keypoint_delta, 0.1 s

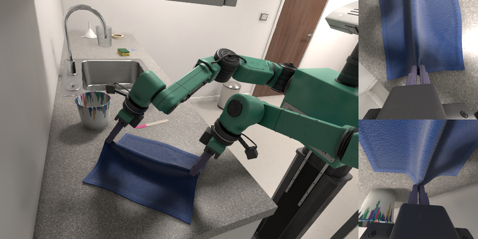R -165 437 528, -50 87 3, -24 -11 -97, 3. L 99 437 425, -33 94 4, 35 8 93, 7. Camera 507, 7 54 84, 99 -12 0

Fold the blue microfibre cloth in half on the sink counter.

R502467522526511500521511511 L488471485514504489510503501
